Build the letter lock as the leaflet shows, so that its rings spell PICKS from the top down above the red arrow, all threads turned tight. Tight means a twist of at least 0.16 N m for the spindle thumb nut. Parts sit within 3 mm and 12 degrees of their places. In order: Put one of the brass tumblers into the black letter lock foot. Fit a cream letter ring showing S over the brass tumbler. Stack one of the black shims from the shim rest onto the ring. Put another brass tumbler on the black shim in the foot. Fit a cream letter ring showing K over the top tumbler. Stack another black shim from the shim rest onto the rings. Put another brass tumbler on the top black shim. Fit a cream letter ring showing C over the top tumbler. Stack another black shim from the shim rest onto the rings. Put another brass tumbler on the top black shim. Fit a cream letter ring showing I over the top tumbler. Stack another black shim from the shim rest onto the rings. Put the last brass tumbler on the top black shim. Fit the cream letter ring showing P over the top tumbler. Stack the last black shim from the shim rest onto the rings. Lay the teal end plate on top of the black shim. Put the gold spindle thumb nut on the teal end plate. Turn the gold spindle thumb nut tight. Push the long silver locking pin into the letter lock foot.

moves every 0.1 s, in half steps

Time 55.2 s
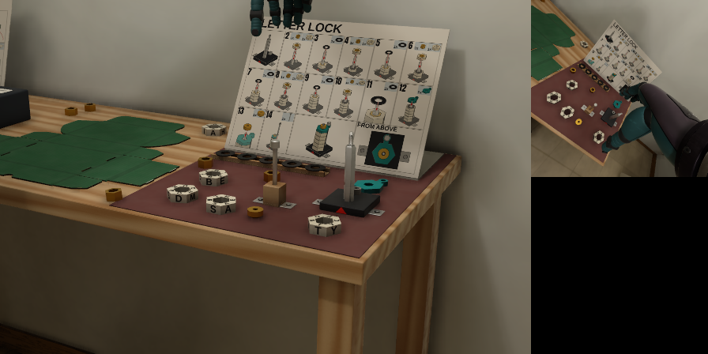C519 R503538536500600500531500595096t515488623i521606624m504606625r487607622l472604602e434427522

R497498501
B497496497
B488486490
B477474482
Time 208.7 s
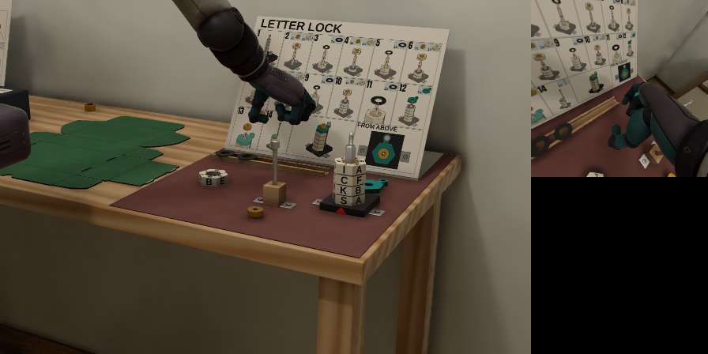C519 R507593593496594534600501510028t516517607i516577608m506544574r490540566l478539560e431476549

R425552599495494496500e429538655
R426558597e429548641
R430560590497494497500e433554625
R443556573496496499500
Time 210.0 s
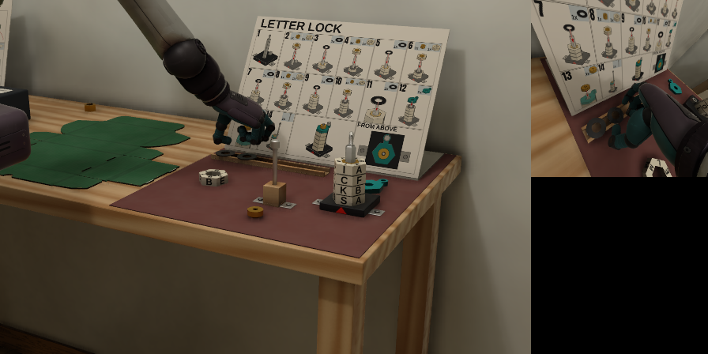C519 R491609616496595531599500513028t516517607i516577608m506544574r490540566l478539560e415490583

R514538507
R509538503
R504528501
R500518500
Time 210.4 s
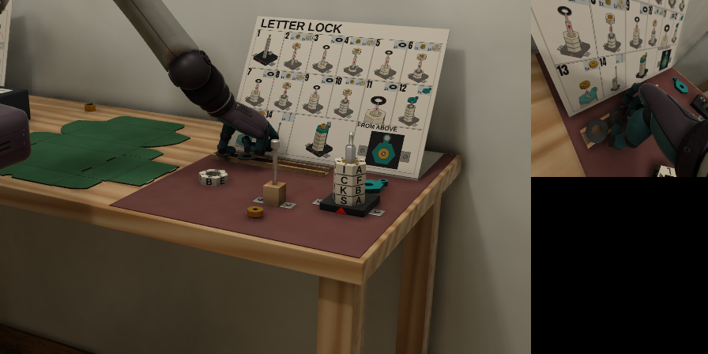C519 R492615617496595531599500513028t516517607i516577608m506544574r490540566l478539560e416496587

R499510497
hold
hold
Rt501505500i501495500
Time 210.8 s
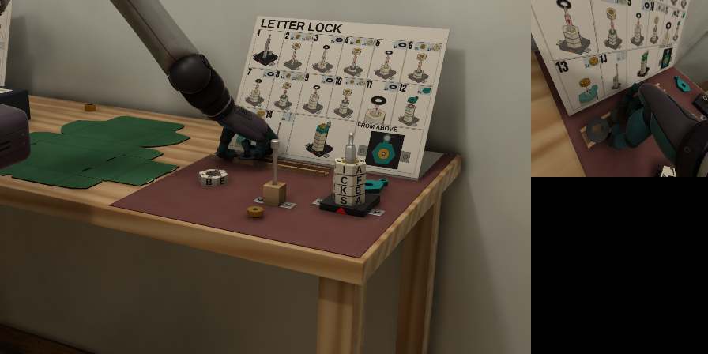C519 R492616617496595531599500513028t516517606i516577608m506544574r490540566l478539560e416497588

hold
Ri501495500
Rt500502500i500495500
Rt500502500
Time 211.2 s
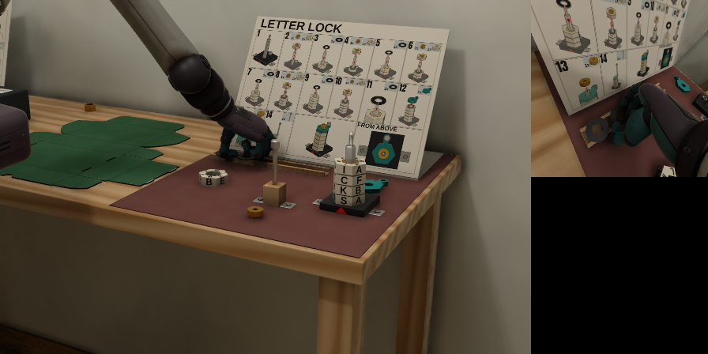C519 R492616617496595530599500513020t517522606i517570608m506544574r490540566l478539560e416497589

hold
Rt500501499i501496498
Rt500510497i502488495m500500498r500500498l501500498
Rt501518494i503482491m500500497r500500497
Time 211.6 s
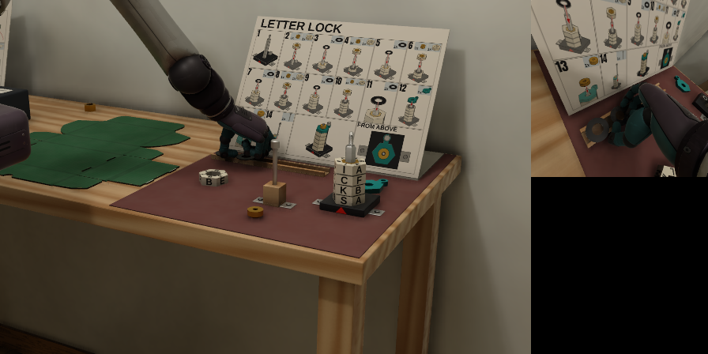C519 R492616617496595530599500513020t517522607i517569607m506544573r490540565l479539559e416497589

Rm500500497r500500497l501500497
Ri503482492m500500497r500500497
Rt501516494i503483493m500500497r500500497l500500498
Ri503484493m500500497r500500497l500500498
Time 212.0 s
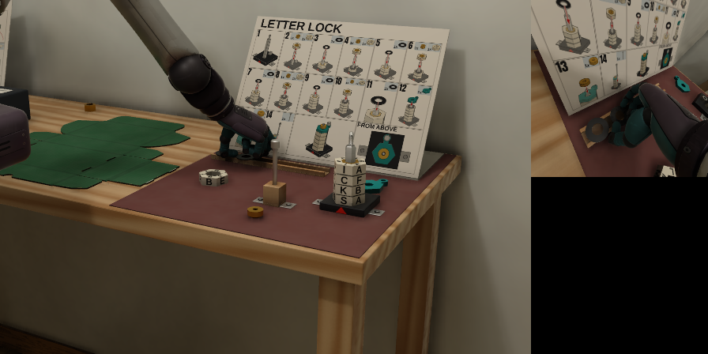C519 R492616617496595530599500513020t517522607i517569608m506544569r490540561l479539556e416497588

Rt501515494i503485493m500500497r500500497l500500498
Rt501513495i503486494m500500497r500500497l500501498
Rt500512496i502487495m500500497l500501498
R501492498t500511496m500500497r500501498l500501498
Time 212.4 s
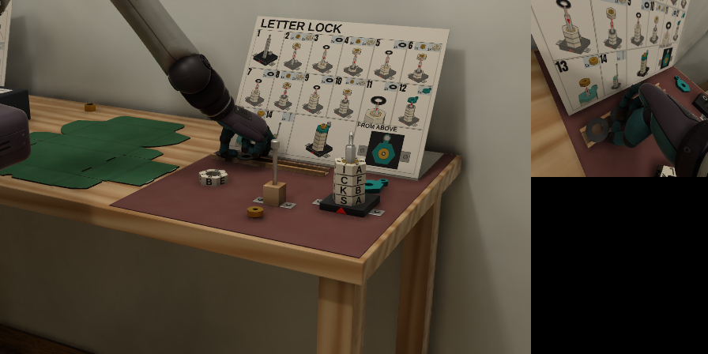C519 R492616617496595530599500513020t517522607i517569608m506544565r490540558l479540553e416497588

R502482494i501488495l500501498
R510462482501504498500t500508497i501490496m500501498
R520444467501508498500t500505498i501493497r499501499l500501499
R536428445500514500500t500503498i501494498
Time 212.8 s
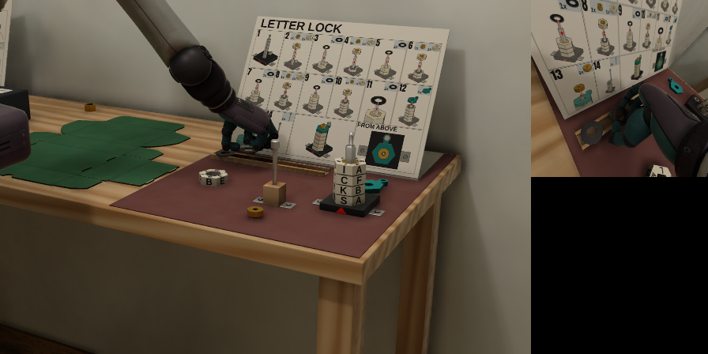C519 R494611615497595531599500511020t517522607i517569608m506545563r490541557l478542551e416493586

R552416425500520500500m500500501r499502500
R564412408500524500500i501495498
R569416399500528500500t499503498l501500501
R571420394500528500500m500500501
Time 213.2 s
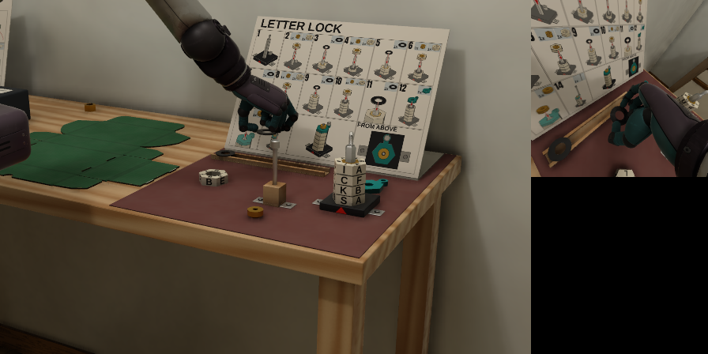C519 R504598601501595531600500498020t517522607i517569609m506545564r490543557l478542552e421482572

R575426391500530500500
R578430387500530500500
R578434386500530500500l500499500e537468388
R579438384500532500500e531478399
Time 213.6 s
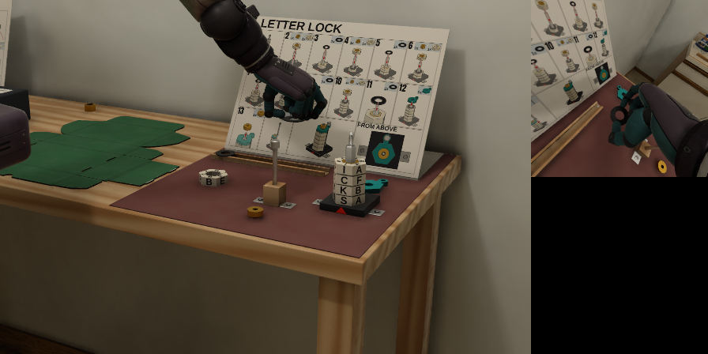C519 R516587583506595530598500482020t517522607i517569609m506545564r490543557l478541552e427475553

R579444384500532500500
R580454382500532500500
R580462382500532500500
R575480391500530500500
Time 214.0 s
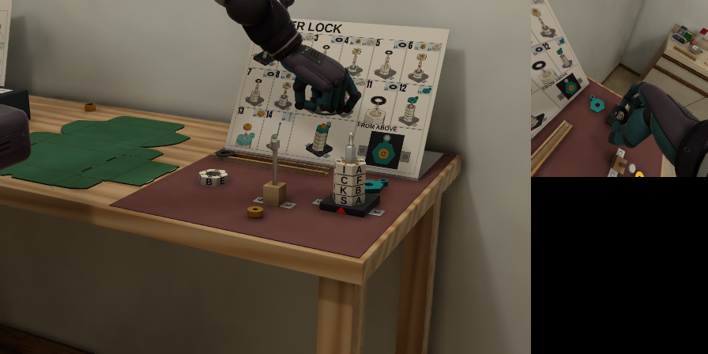C519 R529580565511595529594500465020t517522607i517569609m506545564r489543557l478541552e432474540

R564498404500526500500
R546516429501520498500
R529526455
R512522477
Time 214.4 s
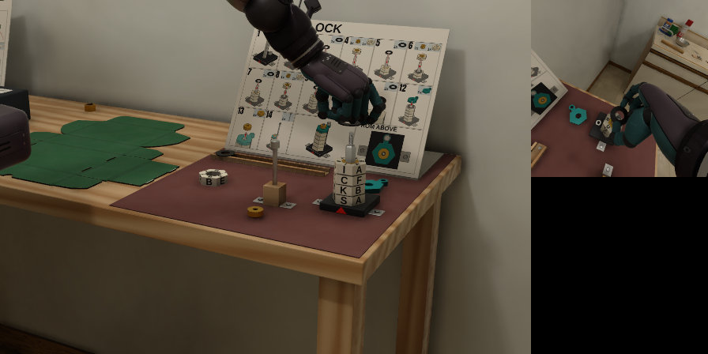C519 R537582554514595528589500455020t517522607i517569609m506545564r489543557l478541552e437477536

hold
hold
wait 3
R498498499
R498506499
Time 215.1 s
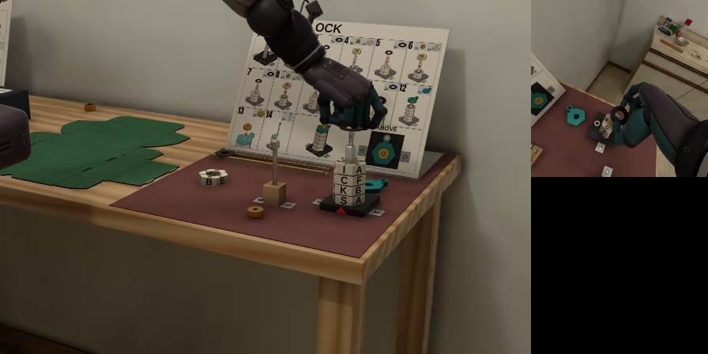C519 R537584554514595528589500455020t517522607i517569609m506545564r489543557l478541552e438478536

R501520498500502500500
R501532498
R500540500e517522531
R498542499e516522533
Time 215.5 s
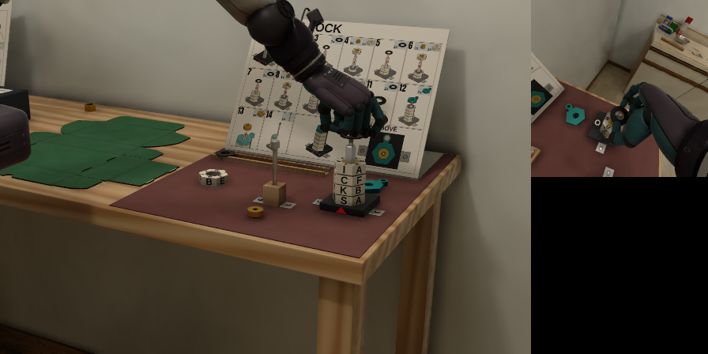C519 R538588553514595528589500454020t517522607i517569609m506545564r489543557l478541552e440480539

R498542499e515524535
R496542499e516526533
R498540499e514526532
R497534497t499501500i500497499e512522526
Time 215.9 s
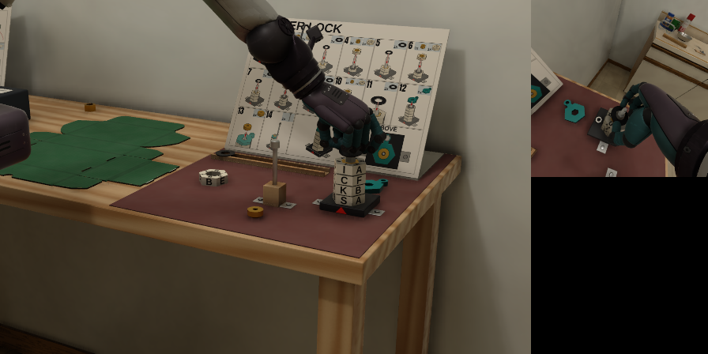C519 R538595554514595528589500454020t517523607i517569608m506545564r489543557l478541552e442484544

Rt500500501i500501500e507514517
Rt500497500i500503500
Rt499495500i500505500
R498500499i499506500m500499502r500500502l500500502
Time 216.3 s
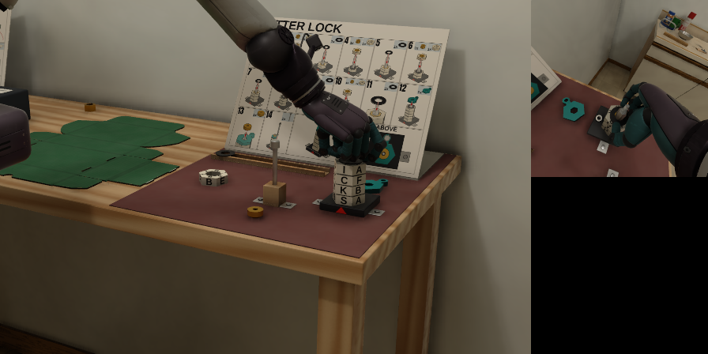C519 R538597553515595528589500454024t517520607i517572608m506545564r489543557l478541552e443485546

Rt499498500m500499505r500498504
Rt500500499m500499507r500500504l501498505
Ri500500499m500500506r500498506l501499503
Rm500500504l500500503
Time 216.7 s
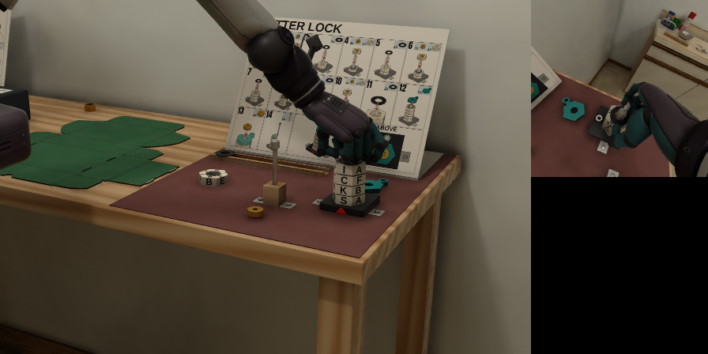C519 R538597554515595528589500454027t516518607i516576608m506543571r490541562l478539556e443486546

Rl500500502
Rm500500502r500500502
Rm500500502l501500501
Rl501500501
Rm500500502
hold
R498488499
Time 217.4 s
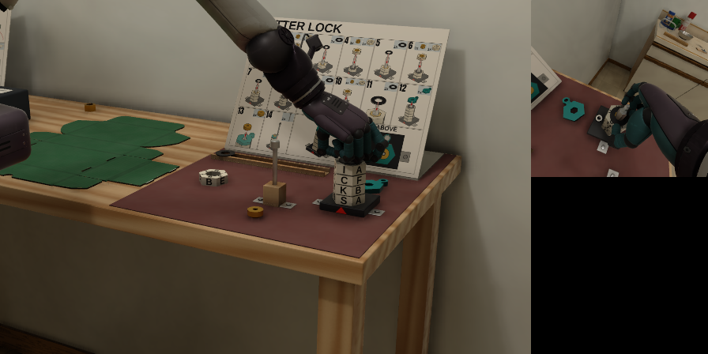C519 R538597553515595528589500454026t517518606i516575607m506543575r490540566l479539559e443486546

R498472499497500501500
R498448499495500502500m499501499e485470463
R497422501492500506500e475460451
R497400501484500509500m500500499
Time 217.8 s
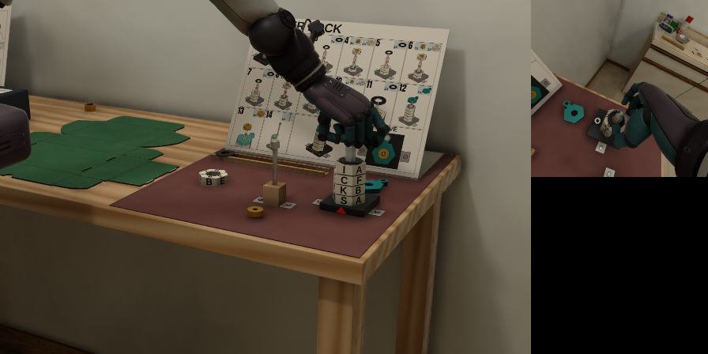C519 R538589553513596525589500454027t517518606i516575607m506544575r490540566l479539559e441482542

R499382502476500513500
R501384504469500517500
R501398504466500518500
R498430506469500517500
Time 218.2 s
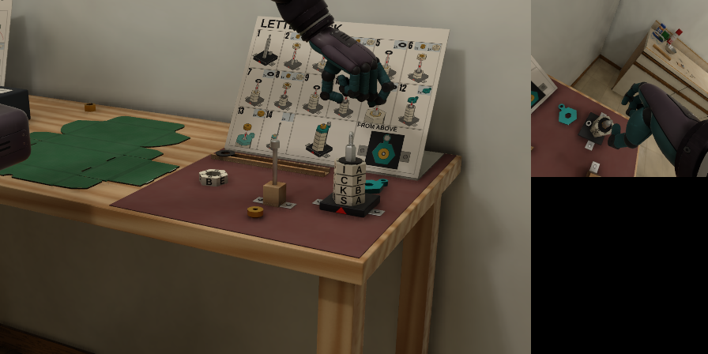C519 R538573554505599509589500454027t517518606i516575607m506544575r490540566l479539559e437477536

R497468503476500513500
R497492501484500509500
hold
R498502499
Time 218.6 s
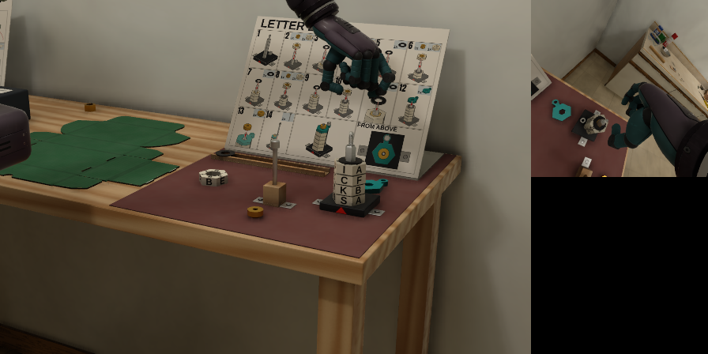C519 R538571554500600500589500454027t517518606i516575607m506544575r490540566l479539559e438478538

hold
hold
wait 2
B501500504
B502499516
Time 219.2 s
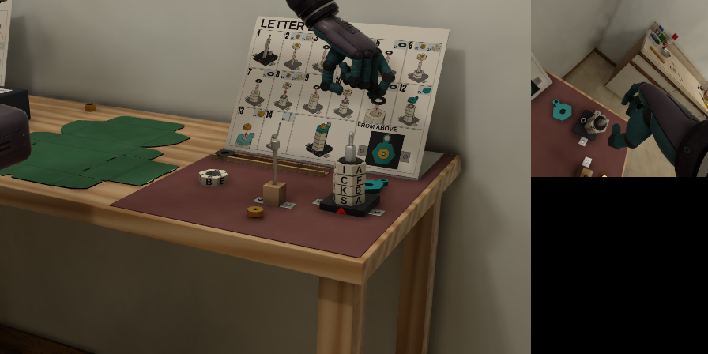C519 R538571555500600500589500455027t517518606i516575607m506544575r490540566l479539559e438478538

B504499533
B507499550
B509498561
B509498567
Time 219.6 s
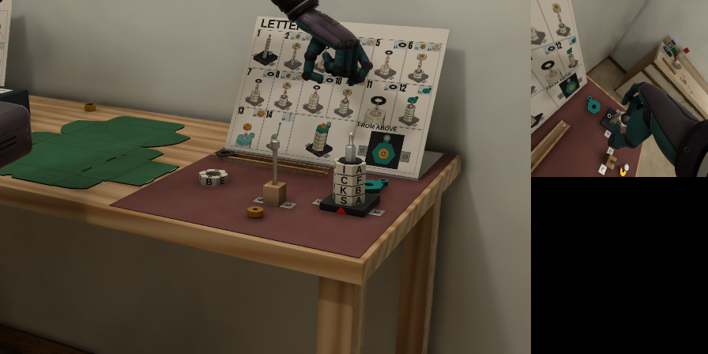C519 R530571582500600500595500469027t517518606i516575607m506544575r490540566l479539559e435478548

B509498567
B508498562
B507498553
B505499539
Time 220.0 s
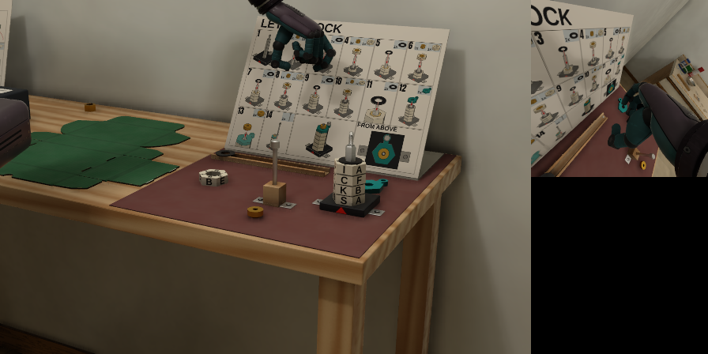C519 R517571610500600500599500486027t517518606i516575607m506544575r490540566l479539559e429478561

B503500521
hold
hold
hold
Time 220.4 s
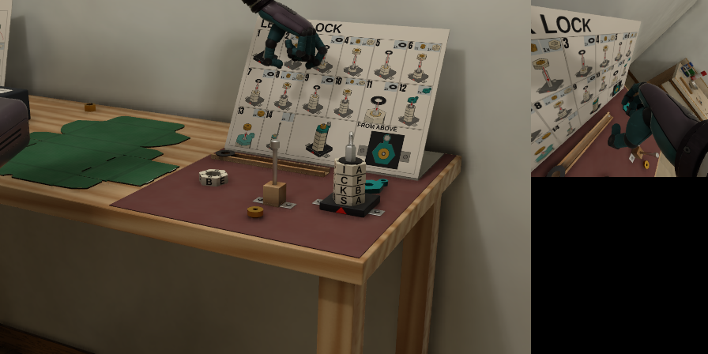C519 R515571613500600500599500488027t517518606i516575607m506544575r490540566l479539559e427478564

hold
hold
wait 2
R490488505
R478480514503498499500
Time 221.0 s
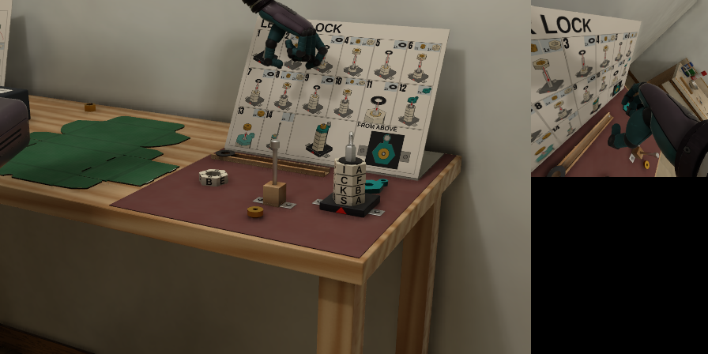C519 R515571614500600500599500488027t517518606i516575607m506544575r490540566l479539559e427478564

R455478533504496499500
R434482549506494500500t500505500i500496500
R413494567506494500500
R400502579509492499500t500501500i500499500
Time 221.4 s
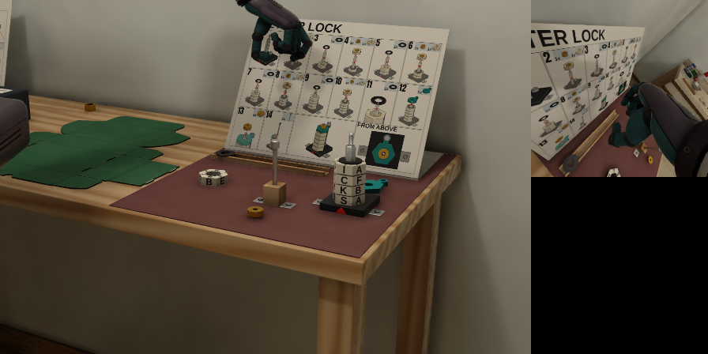C519 R507568621500600503600500490022t516521606i517572607m506544575r490540566l479539559e423475564

R391510587509492499500t500504499i501495498m500500498r500500499
R388516588509490499500t500501500i500499500m500500499r501500500
R387520587509490499500t500503499i501494499m500500499r500500499e455496537
R388522588511490500500t501499500i500501501m500500501r500500501e454500539
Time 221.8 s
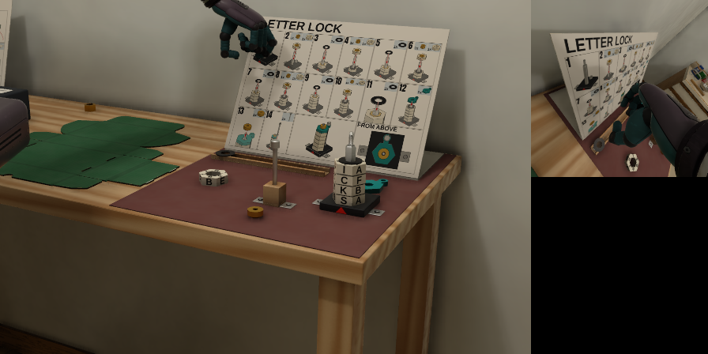C519 R490570635500600507600500495018t516524606i517569607m506544573r490540566l479539559e416474569

R388524590511492500500r499500500
R388526590510492501500t500499501r500500501
R388528588510492501500r500500499
R388528588510492501500r501500500
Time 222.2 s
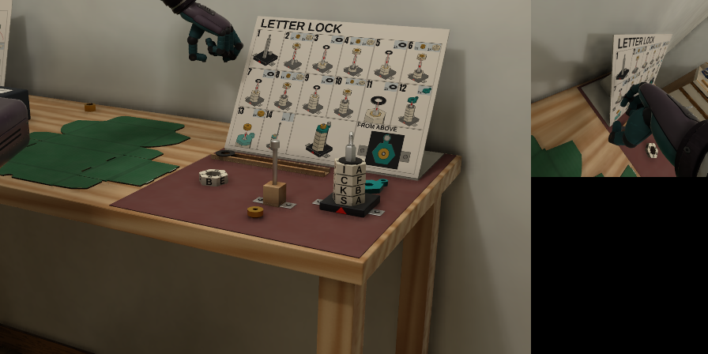C519 R473574650500599513600500499019t517523606i517570607m506544574r490540566l479539559e410475576

R388530588509490499500
R388532588509490499500
R390532589511490500500r499500500
R390534589510492501500e458530553
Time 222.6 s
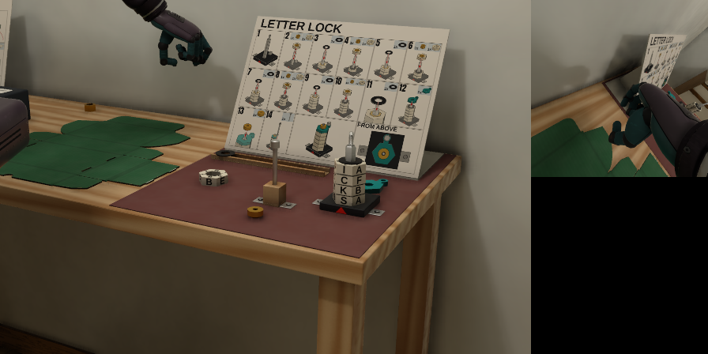C519 R456580664500598517600500505019t517523607i517570607m506544574r490540566l479540559e404478583

R390534589510492501500
R390536589510492501500
R391536587510490501500
R391536587510490501500
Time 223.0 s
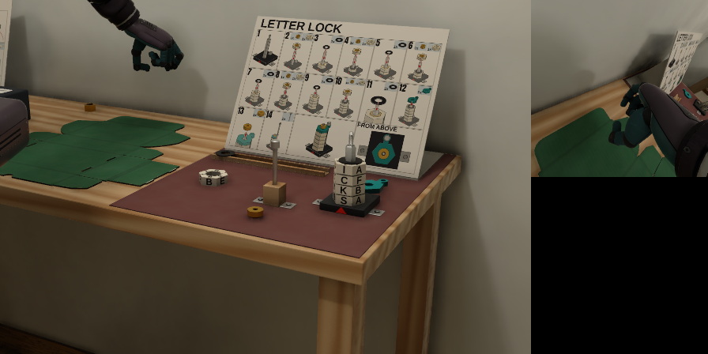C519 R439585679498597522600500509019t517523607i517571607m506544574r490540566l479539559e398484592

R391538587510490501500
R391538587510492501500
R393540587510492501500e451562555
R394540586510492501500e449566554
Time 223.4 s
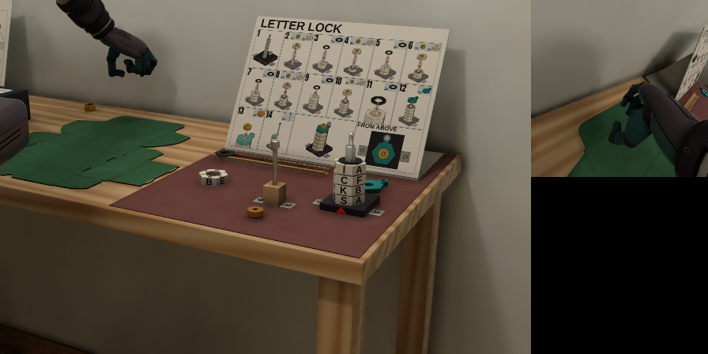C519 R422591693496596527599500514019t517523607i517571607m506544574r490540566l479539559e392492600

R394542586510490501500e448572552
R394544586510490501500
R394546586510490501500
R396548584510492501500
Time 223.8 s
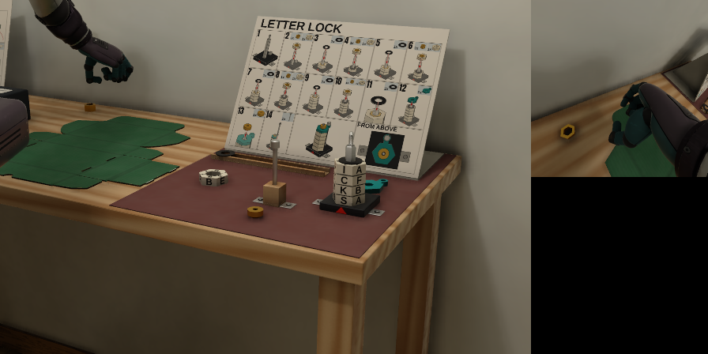C519 R405598708494595531598500519019t517523607i517571607m506544574r490540566l479539559e384503608

R405548577510492501500
R415546568
R433542553508494503500
R453536537
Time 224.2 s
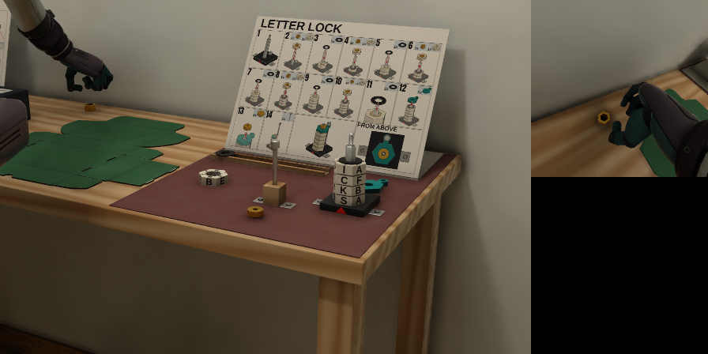C519 R391606720492593535597500522019t517523607i517571607m506544574r490540566l479539559e378518614

R476524521
hold
hold
R499500497
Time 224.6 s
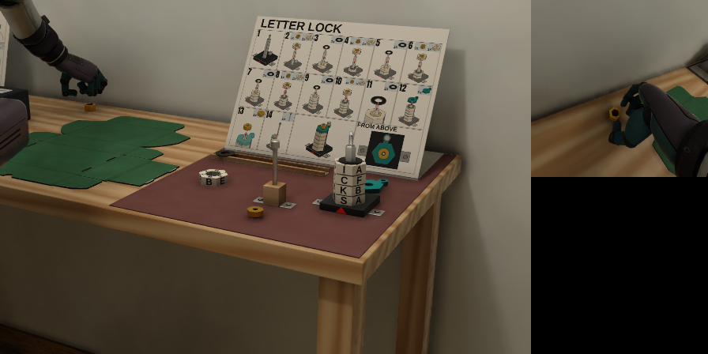C519 R388609723491593536597500523019t517523607i517571607m506544574r490540566l479539559e376523615

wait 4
R503498497
R506498496
hold
hold
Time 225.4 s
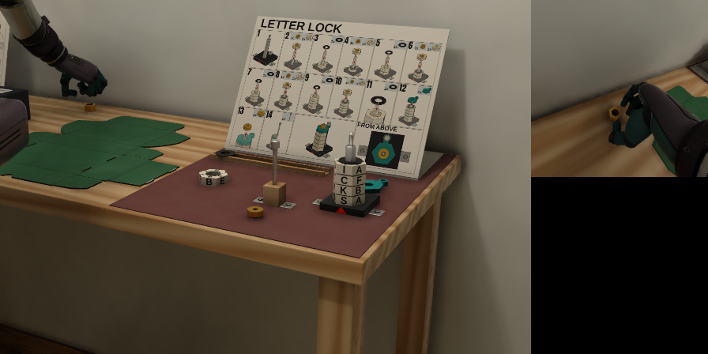C519 R388609722491593536597500523019t517523607i517571607m506544574r490540566l479539559e376523615

hold
hold
R510512508
R517524517
R519536517
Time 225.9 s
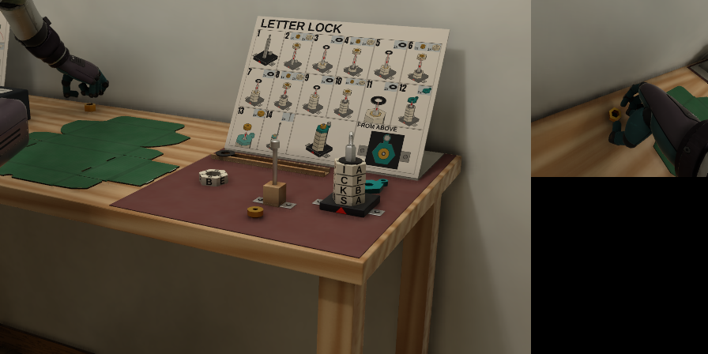C519 R389610723491593536597500523019t517523607i517571607m506544574r490540566l479539559e377526616

R513536511
R508528503
R504518499
R503508499
